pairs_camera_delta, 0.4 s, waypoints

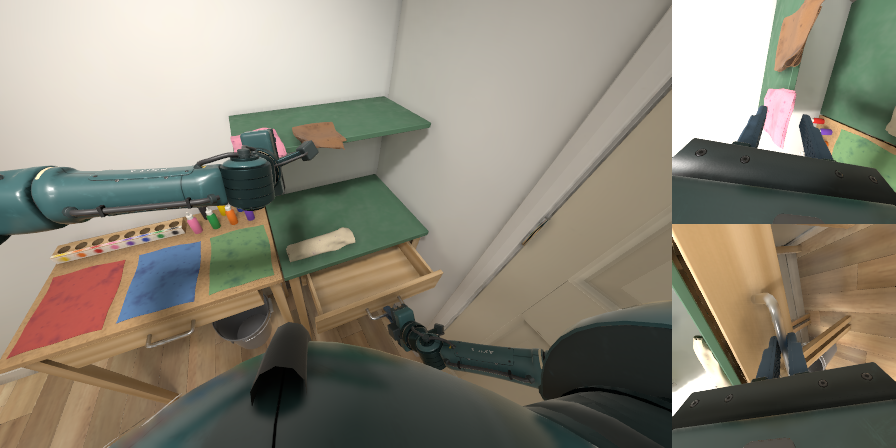R 170 286 725, -26 -6 96, 23 96 12, 12. L -136 -152 487, -9 -46 88, 11 88 47, 46. Base. Head -10 45. Camera 1438, 0 -71 -71

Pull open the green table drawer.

R: position x=+2 y=+9 z=-9 rotation rx=-0.3 ry=-0.1 rz=+0.5 grip=-11 | L: position x=+0 y=+0 z=-1 | head pan=+0.0 tilt=-0.1
